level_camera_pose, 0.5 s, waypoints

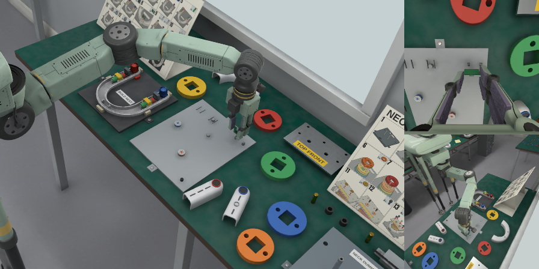R 213 1029 1007, 3 100 2, 68 0 -73, 33. Base. Camera 1093, 7 73 68, 99 -10 0
R553757502503600502568500427033 B500500500

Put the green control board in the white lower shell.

R510753513502600501568500427025
